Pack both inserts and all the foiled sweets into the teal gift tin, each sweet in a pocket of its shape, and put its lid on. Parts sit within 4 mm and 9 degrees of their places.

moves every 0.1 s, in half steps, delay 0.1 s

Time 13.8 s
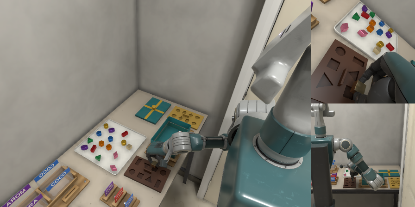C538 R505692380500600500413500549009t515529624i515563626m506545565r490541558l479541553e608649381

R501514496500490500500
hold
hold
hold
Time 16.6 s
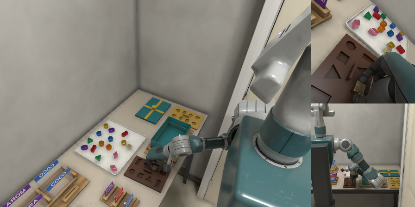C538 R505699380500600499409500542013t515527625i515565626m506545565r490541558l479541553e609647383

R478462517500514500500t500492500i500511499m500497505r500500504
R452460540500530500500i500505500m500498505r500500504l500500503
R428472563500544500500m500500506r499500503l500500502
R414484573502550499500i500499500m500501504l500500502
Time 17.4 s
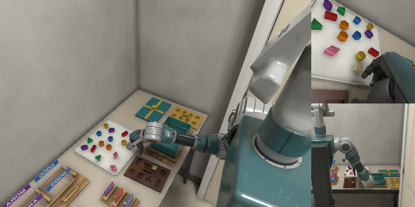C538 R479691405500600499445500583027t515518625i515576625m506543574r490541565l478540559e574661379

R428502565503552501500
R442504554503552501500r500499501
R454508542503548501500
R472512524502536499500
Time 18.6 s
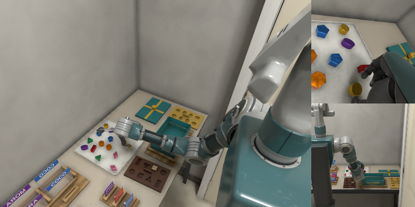C538 R464697418500600500487500599022t515521625i515573625m506543574r490540566l479539559e548661374

R501514497t500505500i500495500
R501506497t500505500i500495500
R501502497t500505500i500495500
Rt500505500i500495500
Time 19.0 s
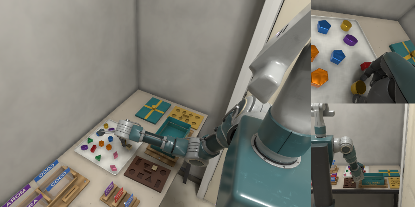C538 R464699418500600500487500599014t515527625i515567625m506543574r490540566l479539559e549661374

Rt500505500i500495500
Rt500503499i500497499
Rt501506498i501494498m500500497r500500498l500500498
Rt501506498i501494498r500500497
R503494497t501508498i501492498m500500497l501500497
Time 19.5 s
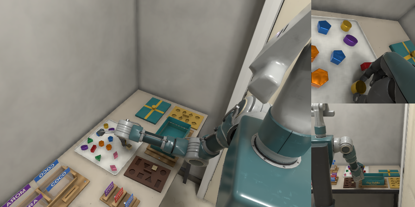C538 R464699419500600500487500599011t515528624i515565625m506544573r490540565l479539559e549661374

R508474491i501493499m500500497r500500497
R516454484m500500497r500500497l501500498
R538448467m500500497l500500498e530506501
R560458452500502500500m500500497r500501497l500500498e550514493
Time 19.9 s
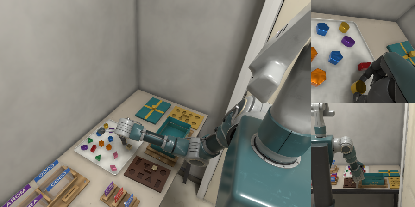C538 R465694417499600500487500599011t515529624i515565626m507544570r490540562l479539556e550661374

R573474439e564518482
R574484437500502500500m500500497l500501499e566518475
R574492437e569514472
R576496436m500501499r499501499l500501499e571512471
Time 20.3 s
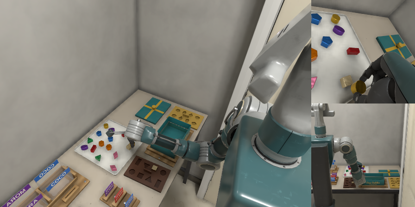C538 R480688405499600500488500599011t515529624i515565626m507544566r491541559l479540554e565665369

R576498436500502500500e573508471
R576498436e572504469
R576500436499502498500e572500469
R576502434499502498500e574498468
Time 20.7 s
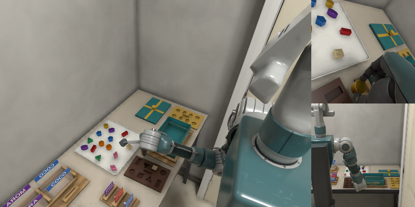C538 R496687392498600500489500599011t515529624i515565626m507544565r490541558l478540553e580666363

R574506437e576492468
R573512439500502500500e578488467
R561520449
R546524460
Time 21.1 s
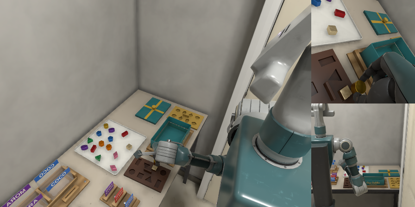C538 R509689381499600500490500600011t515529624i515565626m507545566r490541558l478540553e592665357

R524526478
R509522489
R501514497
R499506498
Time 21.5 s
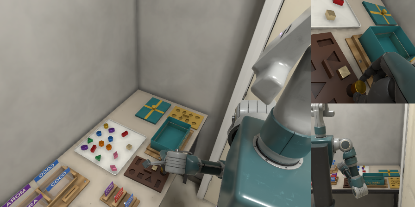C538 R515694376499600500491500600011t515529624i515565626m507545566r490541558l478540553e600663353

hold
hold
R499504498
R497512499
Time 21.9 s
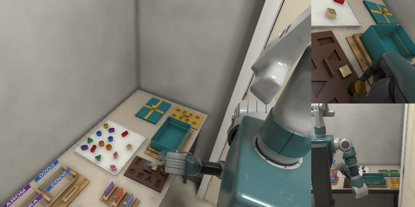C538 R515694376499600500491500600011t515529624i515565626m507545566r490541558l478540553e600663353

R499518498
R499520498
R499514498
hold
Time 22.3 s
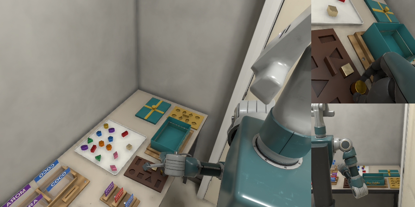C538 R515698376499600500491500600011t515529624i515565626m507545566r490541558l478540553e601662353

hold
hold
R501500497t500504499i500496499
R501502497t501500500i500499500
R499502498t500499500i500501500
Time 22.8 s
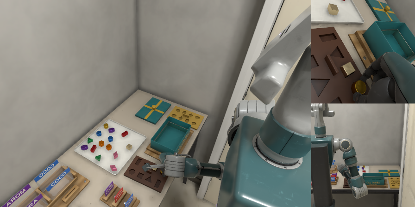C538 R515698376499600499491500600011t515529624i515565626m507545566r490541558l478540553e601662353

Rt500498500i500502500
Rt500498500i500502500
R497496499t500497500i500503500
R491480505500496500500t500494500i500507500m500499503r500500502l500500502
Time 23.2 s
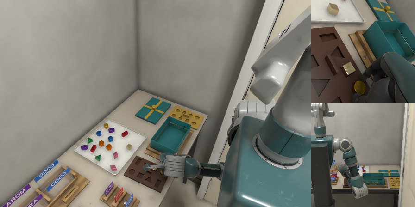C538 R515698376499600500491500600016t515526624i515568626m507545566r490541558l478540553e601662353

R478462517500488500500i500506500m500499505r500499505l500499504e481502531
R450462541500474500500m500500506e464502560
R423474560500464500500i500501500m500500505r500500503l501499504e449500577
R409484571502458499500m500500504r500500502e442494583
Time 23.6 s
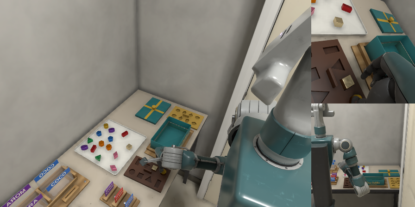C538 R506692383499600499475500597023t515521624i515574626m507544572r490541563l478539557e594663363

R408490573502456499500r500500502
R408496573500456500500r500500502l500500501
R409498571500456500500r500500502
R414500567501456502500
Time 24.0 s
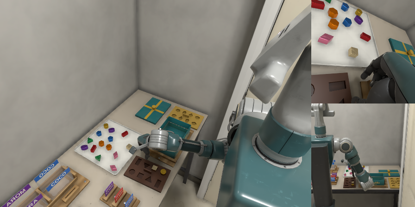C538 R487691398500600500447500585023t515521624i515574626m507544574r490541565l478539559e582660378

R423502560501456502500
R438506549501456502500
R451508538500458500500
R471514522500468500500
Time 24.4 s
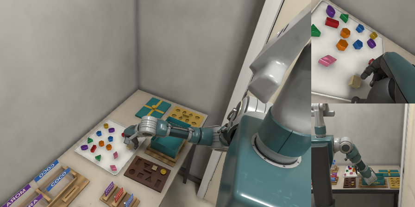C538 R474692410501600500424500565023t515521624i515574626m507544574r490541566l478539559e575655390

R488516510501480502500
R497512499
R501504497
hold
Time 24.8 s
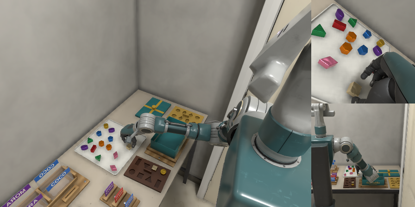C538 R472694411500600500418500558023t515521624i515574626m507544574r490541566l478539559e575654392

hold
hold
hold
R503498495
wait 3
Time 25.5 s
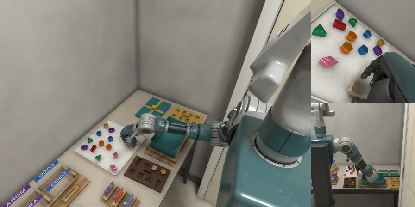C538 R472695411500600500418500558023t515521624i515574626m507544574r490541566l478539559e575654391

R499510498t500503500i500495500
R500522500t500505500i500493500
R500522500498498501500
R501514497t500504500i500493499
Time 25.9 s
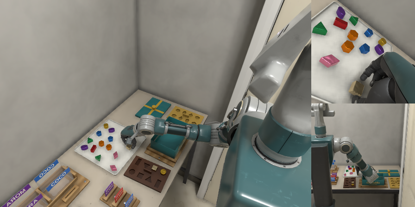C538 R472698411500600500418500558016t515524624i515568626m507544574r490541566l478539559e575654391

R501506497500500500500t500504500i500493500
Rt500504500i500494500
Rt500504500i501495500
Rt500502500
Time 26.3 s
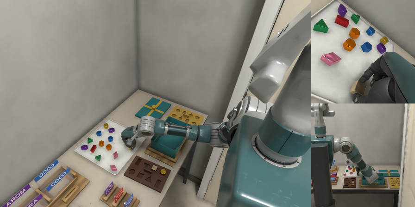C538 R472699411500600500418500558011t515527625i515563626m507544574r490541566l478539559e575654390

Rt500506498i501493497m500500498r500500498l501500499
Rm500500497r500500497l501500497
Rt501509498i501492498
R501494496m500500497r500500497
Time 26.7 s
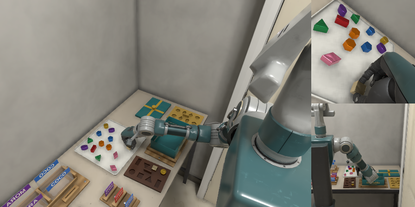C538 R472699411500600500418500558010t515528624i516561625m507544572r490541564l479539558e575654390

R505476488m500500497r500500497l500500498
R511458474500498500500t501507499i501492498m500500497l500500498e512490513
R520456452500494500500m500500497r500500497l500501498
R529468432500492500500
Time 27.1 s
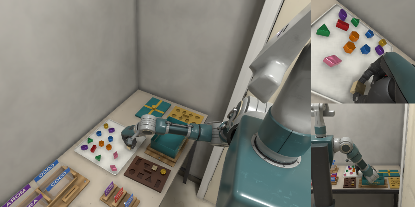C538 R474693406500600500417500556009t515528625i516561626m507544568r490540561l479539555e577653392

R536480421500490500500m500500497r500501498l500501498
R535484418500490500500
R535488418500490500500
R535492418500492500500
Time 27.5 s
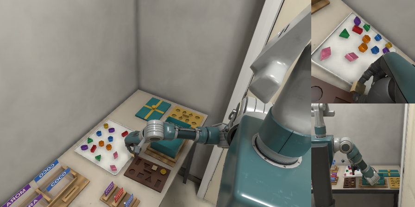C538 R481689390499600500414500550010t515528625i516561626m507544565r490541559l478540553e584654388

R535498420500492500500
R534504422500490500500
R528514430499490498500
R523522447499492498500
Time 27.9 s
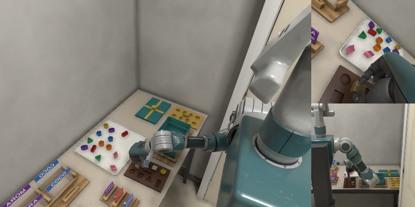C538 R487690375500600500411500545010t515528625i516561626m507544565r490541559l478540553e589656383

R513526469500494500500
R508522485
R501512496500498500500
hold
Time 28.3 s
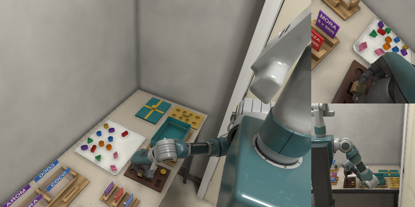C538 R489694371500600500409500542010t515528625i516561626m507544565r490541559l478540553e592657381

R499500498
hold
R501500497
R498506501
R496512501
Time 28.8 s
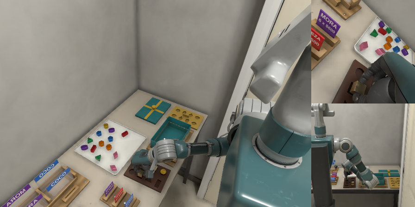C538 R489694371500600500409500542010t515528625i516561626m507544565r490541559l478540553e592657381

R496516499
R499518498
R501514497
hold
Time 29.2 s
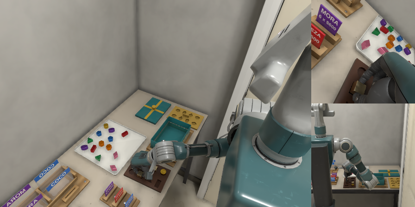C538 R488698372500600499409500542010t515528625i516561626m507544565r490541559l478540553e592657380

hold
R501500497500502500500
hold
hold
Rt501506499i500494499r500501499
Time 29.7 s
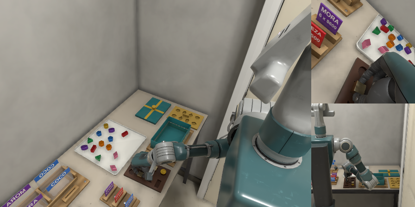C538 R489698371500600499410500543010t515528625i516561626m507544565r490541559l478540553e592657380

R501502497t500502500i500498500r500501500
Rt500499500i500501500r500499500
Rr500499500
Rt500498500i500502500
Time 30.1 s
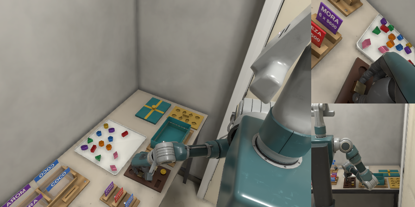C538 R489699372500600499410500543011t515527625i515562626m507544565r490542559l478540553e592657379

R497496499t500498500i500503500
R489480504500498500500t500494499i500508499m500500502r500500501l500500501
R473462508500494500500t500490499i500513499m500500505r500499503l500500503
R449462518500488500500t500493500i500510500r500498503
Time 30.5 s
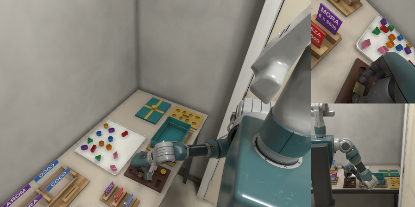C538 R488697372500600499410500543015t515524625i516565626m507544565r490541559l478540553e591657380

R429474527500484500500t500497500m499500506r500500505l500500503
R416486533500482500500l500500503
R414490532501482502500m499500504r500501503l500500502
R414492532501482502500t500501500m500500502r500500502l500500502
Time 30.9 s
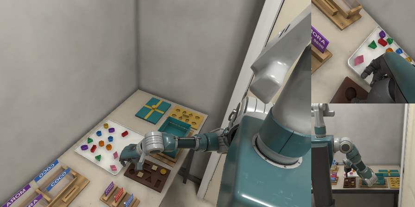C538 R473692378500600499405501532027t515518624i515576626m506544573r490540564l478540557e574656387

R415494531501482502500r500500502
R416496533500482500500l501499502
R416500533500484500500
R414500534501484502500
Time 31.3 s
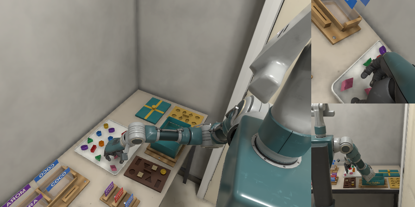C538 R457691384500600500402500521026t515519624i516576626m506543574r490540566l478540559e562654390

R417502530501482502500
R429504527501482502500
R444508522501484502500
R466512511501488502500
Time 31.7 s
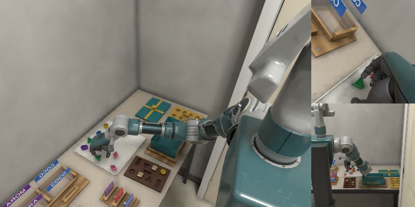C538 R439692392500600500400500507026t515519624i516576626m506543574r490540566l479539560e544649392

R484514503501492502500
R497510499
hold
R501500497
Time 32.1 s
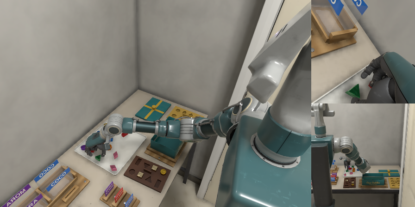C538 R435695393499600500400499502026t515519624i516576626m506543574r490540566l479539560e542648392

hold
R501502497t500503500i499496499
R501510497t500505500i499493499
R502520499
R501520497t500504500i500495500
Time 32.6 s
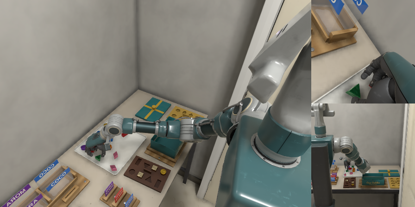C538 R435696393499600500400499502022t515521624i515573625m506543574r490540566l479539560e542649392

R501514497t500504500i500496500
Rt500504500i500496500
R501502497t500504500i500496500
Rt500504500i500496500
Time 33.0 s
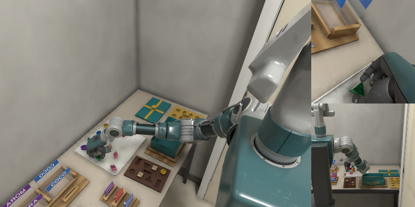C538 R436699393499600500400500502015t515526624i515567625m506543574r490540566l479539560e542649391

Rt499500500i500498500
Rt500504499i501496499m500500499r500500499l500500499
Rt500506498i501494498m500500497r500500497l500500497
Rt501507498
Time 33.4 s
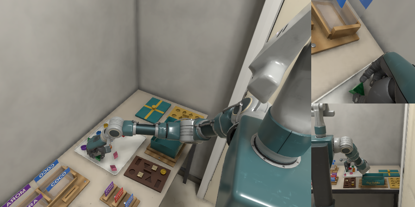C538 R435699393499600500400499502012t515527624i515565625m506544573r490540565l479539559e542649391

R501494497t501507499i501494499m500500497r500500497
R510474497502506499500t501507499m500500497r500500497l501501498
R522452495502512499500m500500497l501501498
R552450492500524500500m500500497r500500497l500501498
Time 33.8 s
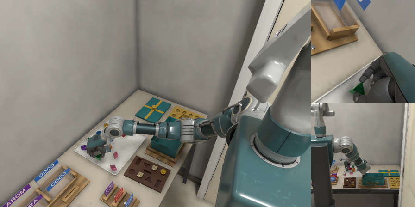C538 R436696393500600500400500505011t515528624i516565625m506544570r490540562l479540556e543649391

R580462489500534500500
R598480486499538498500m500500497r500501498l500500498
R603488486499540498500e587518496
R603498486500540500500
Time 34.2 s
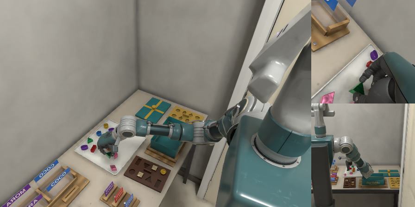C538 R455689391500600500405500531011t515528624i516565626m506544566r491541559l479540554e560653391

R603502486500542500500m500501499r499501499l500501499
R602504484499542498500
R602504484501540497500
R601508487501540497500
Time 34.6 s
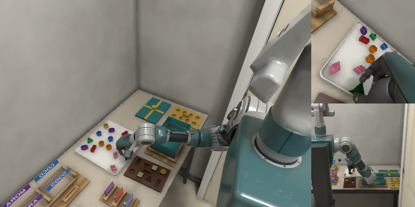C538 R473689388499600499416500554011t515528624i516565626m506545565r490542558l478541553e573656388

R597510488499540498500
R584514488499542498500
R566516490502540499500
R539520492502528499500
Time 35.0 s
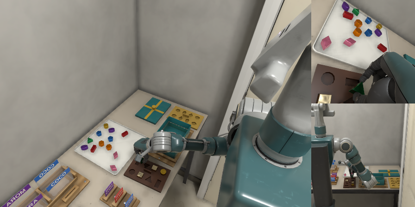C538 R492692386499600500437500577011t515528624i516565626m506545565r490542558l478541553e590659377

R517520495499516498500
R506512498499508498500
hold
R501500497
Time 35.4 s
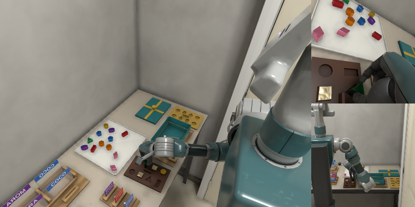C538 R495694386500600499443500582011t515528624i516565626m507545565r490542558l478541553e591660374

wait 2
R499506498500502500500t502506498
R499512498500504500500e501500502
R501518497
R501518497
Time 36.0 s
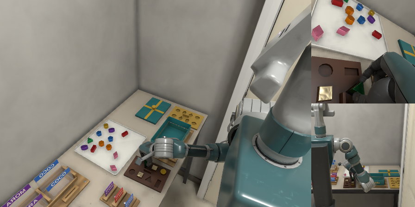C538 R495696386500600499444500583011t516528624i516565626m507545565r490542558l478541553e591660374

R501514497
hold
hold
hold
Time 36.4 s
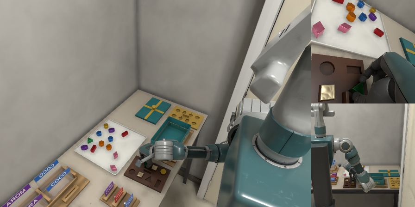C538 R495698386500600499445500583011t517529624i516565626m507545565r490542558l478541553e591660373

R501500497t500503500i500497499
R501502497t501500500i500499500
Rt500499500i500501500
Rt500499500i500502500
R499500498t500498500i500502500
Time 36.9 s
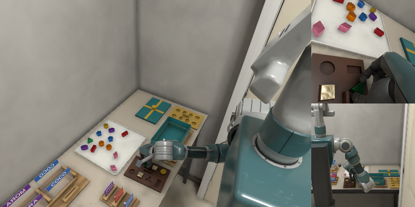C538 R495699386500600499445500583013t517527624i516566626m507545565r490542558l478541553e591660373

R498496501t500497500i500503500
R492478507500502500500t499492500i500508500m500499503r500500502l500499502
R481462519499504503500m500499506l500499504
R458462540497508505500m500500506r501497504
